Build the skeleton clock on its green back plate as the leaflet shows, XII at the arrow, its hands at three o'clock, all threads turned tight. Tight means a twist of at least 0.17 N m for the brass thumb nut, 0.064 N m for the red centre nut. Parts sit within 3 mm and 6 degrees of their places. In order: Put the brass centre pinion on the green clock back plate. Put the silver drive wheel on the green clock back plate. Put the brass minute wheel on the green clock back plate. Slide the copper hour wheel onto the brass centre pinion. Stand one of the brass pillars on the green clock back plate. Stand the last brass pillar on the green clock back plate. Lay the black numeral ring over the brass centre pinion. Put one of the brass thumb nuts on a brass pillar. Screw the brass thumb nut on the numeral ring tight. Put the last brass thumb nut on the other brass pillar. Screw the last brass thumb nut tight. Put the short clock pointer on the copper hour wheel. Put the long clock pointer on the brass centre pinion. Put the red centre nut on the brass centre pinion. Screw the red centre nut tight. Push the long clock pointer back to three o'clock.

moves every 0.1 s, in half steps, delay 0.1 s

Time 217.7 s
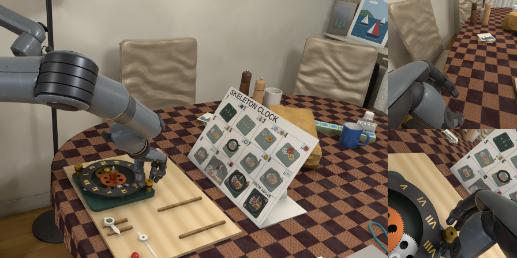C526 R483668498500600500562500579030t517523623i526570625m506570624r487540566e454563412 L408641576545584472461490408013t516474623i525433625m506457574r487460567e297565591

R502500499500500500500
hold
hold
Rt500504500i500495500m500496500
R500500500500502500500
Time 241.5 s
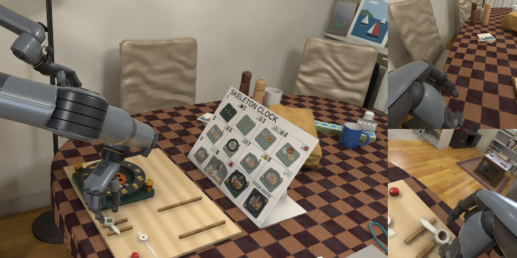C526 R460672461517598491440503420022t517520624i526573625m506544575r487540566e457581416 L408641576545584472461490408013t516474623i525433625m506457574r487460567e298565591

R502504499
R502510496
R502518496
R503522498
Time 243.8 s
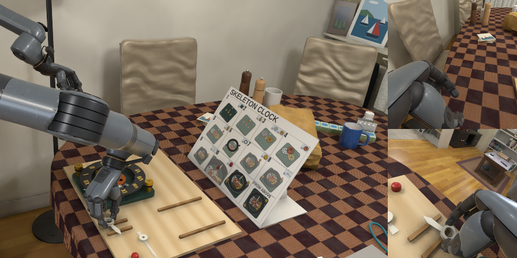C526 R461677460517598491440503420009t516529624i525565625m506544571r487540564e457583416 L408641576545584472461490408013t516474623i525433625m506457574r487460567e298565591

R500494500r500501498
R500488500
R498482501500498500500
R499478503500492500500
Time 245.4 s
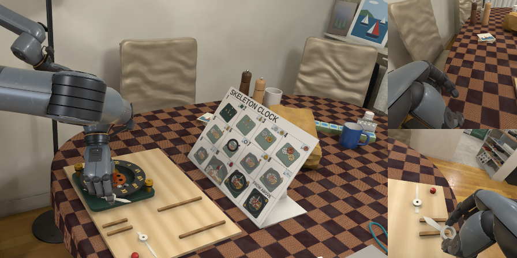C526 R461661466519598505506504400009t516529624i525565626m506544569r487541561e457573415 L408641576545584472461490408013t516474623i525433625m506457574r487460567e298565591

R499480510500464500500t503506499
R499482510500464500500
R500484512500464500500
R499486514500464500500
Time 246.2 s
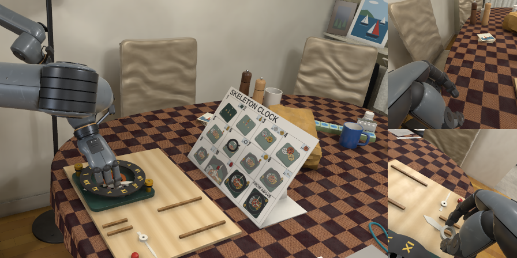C526 R460655473513598515558504419010t518528624i525565625m506544569r487541561e454567411 L408641576545584472461490408013t516474623i525433625m506457574r487460567e298565591

R499500522502464499500
R499500522502464499500
R498500520500464500500
R499498522500464500500
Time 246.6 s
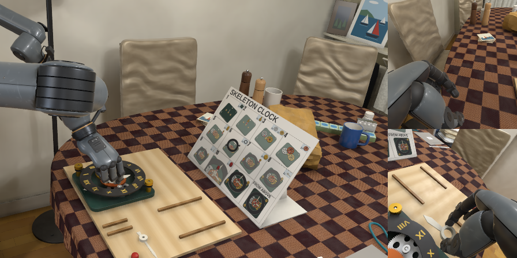C526 R460655478509598519578505437010t518528624i525565625m506544569r487541561e454566410 L408641576545584472461490408013t516474623i525433625m506457574r487460567e298565591

R499498522501464502500
R499500522501464502500
R499500522502462499500
R499500522502462499500
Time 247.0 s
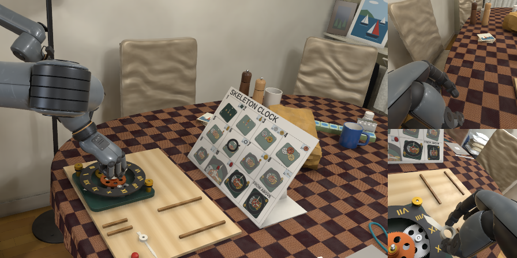C526 R459655482503598520592505461010t518528624i525565625m506544569r487541561e452565407 L408641576545584472461490408013t516474623i525433625m506457574r487460567e298565591

R499500522500464500500
R499500522500464500500t500507498i499493498e492488486
R499500522500464500500
R499498522502464499500
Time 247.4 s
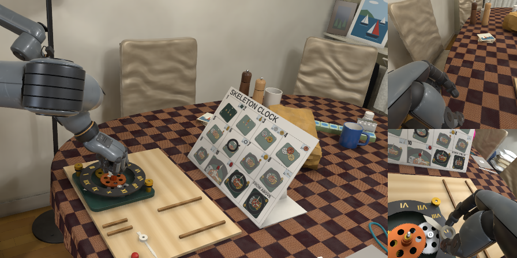C526 R459655487498598521599505488009t517529624i525565625m506544569r487541561e450564404 L408641576545584472461490408013t516474623i525433625m506457574r487460567e298565591

R498500520502464499500
R498500520501464502500
R499500522501462502500
R502500522500464500500
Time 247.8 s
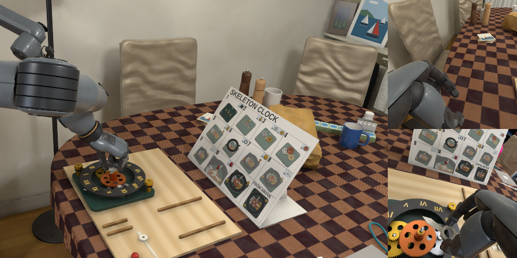C526 R458655492492598520599505516009t516529624i525565625m506544569r487541561e449563402 L408641576545584472461490408013t516474623i525433625m506457574r487460567e298565591

R499502522500464500500
R499502522502462499500t502507499
R499502522502464499500
R499504522501464502500
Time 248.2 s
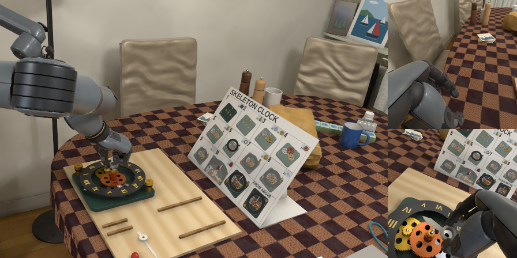C526 R458656497488598518590504543009t516528624i525565625m506544569r487541561e448563400 L408641576545584472461490408013t516474623i525433625m506457574r487460567e298565591

R499504522501464502500m500500499
R500506521500466500500
R498510517500472500500r500500499
R500518512500478500500e509500516
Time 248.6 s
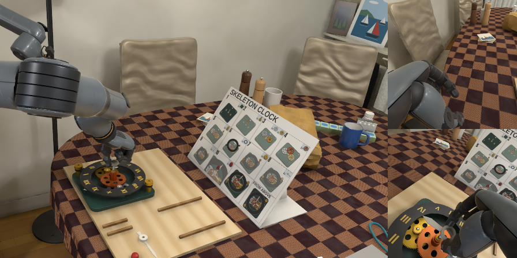C526 R458657501483598514577504564009t517528624i525565625m506544568r487541561e449563402 L408641576545584472462490408013t516474623i525433625m506457574r487460567e298565591

R500524507502486499500e509502516
R500524504m500500501
R498522501501498502500
R500514500
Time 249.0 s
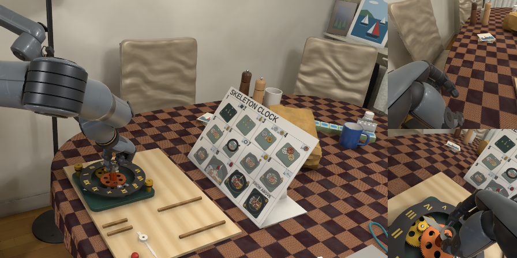C526 R457662503482597513571503571009t517528624i525565625m506544568r487541560e451564405 L408641576545584472462490408013t516474623i525433625m506457574r487460567e297565591

hold
hold
R500500500
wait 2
R500502500500504500500
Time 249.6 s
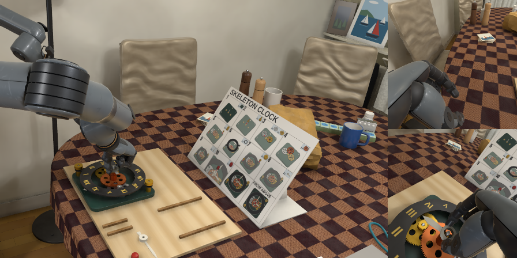C526 R457663503481597513570504571009t517528624i525565625m506544569r487541560e451565406 L408641576545584472461490408013t516474623i525433625m506457574r487460567e297565591

R500504500499510503500
R498506501499510503500
R500506500501506502500
R500508500
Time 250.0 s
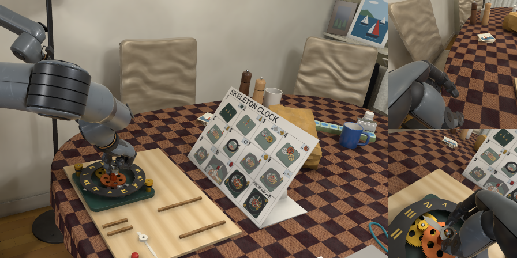C526 R457664503481597514574505567009t517528624i525565625m506544569r487541560e452566406 L408641576545584472462490408013t516474623i525433625m506457574r487460567e297565591

R499510498500502500500
R499510498
R500510500
R500510500
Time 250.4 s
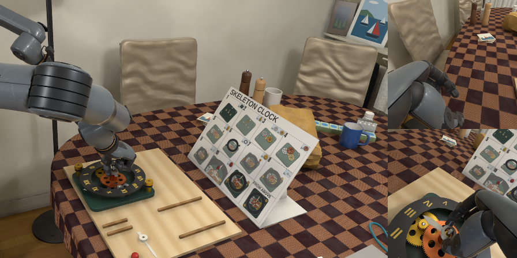C526 R457666503481597515575505566009t517529624i525565625m506544569r487541560e452567407 L408641576545584472461490408013t516474623i525433625m506457574r487460567e297565591

R500508500
Rt502508498i499493498m500500499
Rt503509498i499492498
Rt502508498m500500498
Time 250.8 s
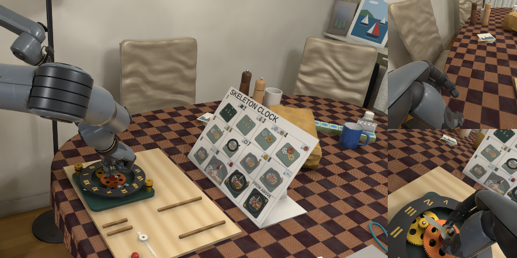C526 R457667503481597515575505566010t517528624i525565625m506544568r487541560e453567407 L408641576545584472461490408013t516474623i525433625m506457574r487460567e297565591

Rt502507499i499494499m500500499
hold
Rm500500501
R500498500i499493498r500500501
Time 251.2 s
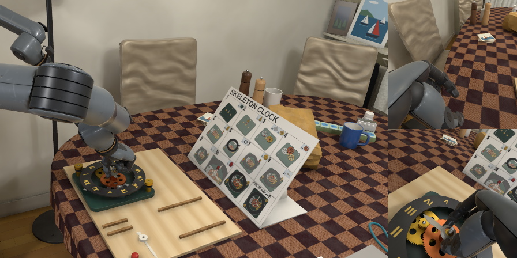C526 R457667503481597515575505566010t517528624i525565626m506544567r487541560e453567407 L408641576545584472461490408013t516474623i525433625m506457574r487460567e297565591

R500496500
R500494500
hold
hold
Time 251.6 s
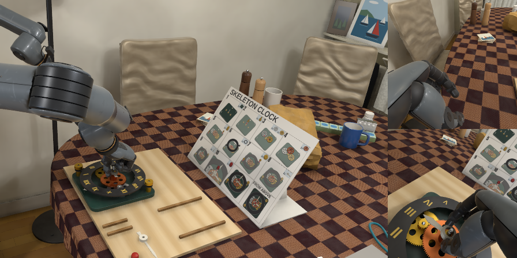C526 R457666503481597515575505566010t517528624i525564626m506544568r487541561e452567407 L408641576545584472461490408013t516474623i525433625m506457574r487460567e297565591

hold
R500500500503498494500
R497502499507498484500
R495504496510498478500
R495504496511498475500
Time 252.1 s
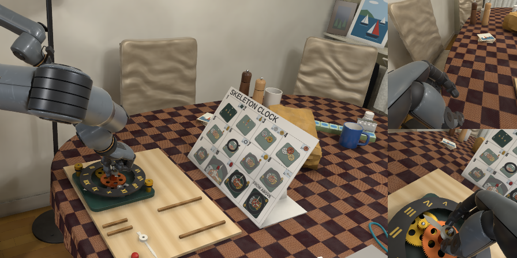C526 R457666503486598517575499567010t517528624i525564626m506544568r487541561e452568406 L408641576545584472462490408013t516474623i525433625m506457574r487460567e297565591

R496504500509498481500
R498504501t500507498
R500504500502498496500i499493498r500500499
Rt501508498i499492498m500500499
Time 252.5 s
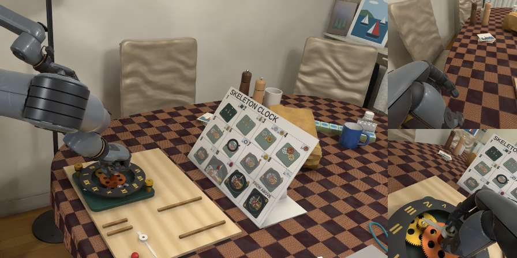C526 R457667503498597523573486567008t518530624i525564625m506544568r487541561e452571404 L408641576545584472461490408013t516474623i525433625m506457574r487460567e297565591

R500504500500500500500i499491498m500501498r500500498
Rr500501498
Rm500500498
R500500500m500500499
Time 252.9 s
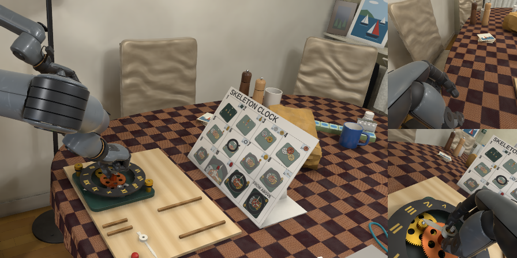C526 R457667503499597524572485567008t517530624i525564626m506545567r487542559e451571404 L408641576545584472461490408013t516474623i525433625m506457574r487460567e297565591

R502498499
R502496499
R500494500t501506499i500494498
R500494500i500495498m500500501r500499501
